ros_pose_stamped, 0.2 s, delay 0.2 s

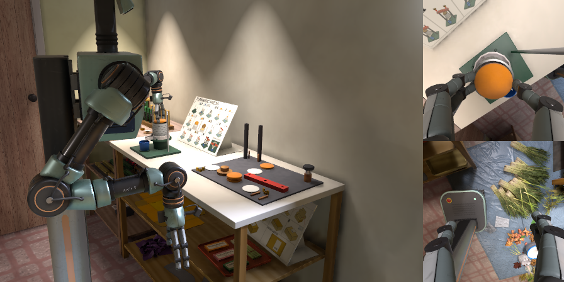R 185 -261 825, 0 -6 -100, 1 -100 6, 126, tips 0 -75 146, 12 74 147, -12 74 147. L 369 778 1001, 6 -6 -100, -42 -91 3, 62, tips 0 41 146, 12 -38 147, -12 -38 146. Base. Camera -42 -1179 1426, 33 90 -27, 94 -34 1
right_pose: {position: {x: 0.1848, y: -0.2607, z: 0.8250}, orientation: {x: 1.000, y: 0.005, z: 0.001, w: 0.031}}
right_gripper: {position: 0.1261}
right_thumb: {thumb_x: 0.0000, thumb_y: -0.0749, thumb_z: 0.1456}
right_index: {index_x: 0.0115, index_y: 0.0737, index_z: 0.1467}
right_middle: {middle_x: -0.0115, middle_y: 0.0737, middle_z: 0.1467}
left_pose: {position: {x: 0.3689, y: 0.7782, z: 1.0014}, orientation: {x: 0.976, y: -0.214, z: 0.037, w: 0.021}}
left_gripper: {position: 0.0620}
left_thumb: {thumb_x: 0.0000, thumb_y: 0.0409, thumb_z: 0.1456}
left_index: {index_x: 0.0115, index_y: -0.0380, index_z: 0.1467}
left_middle: {middle_x: -0.0115, middle_y: -0.0382, middle_z: 0.1463}
base: {forward: 0.0000, left: 0.0000, turn_left: 0.000}

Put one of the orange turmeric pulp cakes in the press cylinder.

right_pose: {position: {x: 0.1849, y: -0.2605, z: 0.8250}, orientation: {x: 1.000, y: 0.005, z: 0.001, w: 0.030}}
right_index: {index_x: 0.0115, index_y: 0.0736, index_z: 0.1468}
right_middle: {middle_x: -0.0115, middle_y: 0.0736, middle_z: 0.1468}
left_pose: {position: {x: 0.3686, y: 0.7780, z: 1.0011}, orientation: {x: 0.976, y: -0.214, z: 0.037, w: 0.022}}
left_gripper: {position: 0.0691}
left_thumb: {thumb_x: 0.0000, thumb_y: 0.0452, thumb_z: 0.1457}
left_index: {index_x: 0.0115, index_y: -0.0424, index_z: 0.1472}
left_middle: {middle_x: -0.0115, middle_y: -0.0422, middle_z: 0.1466}
base: {forward: 0.0002, left: -0.0001, turn_left: 0.000}
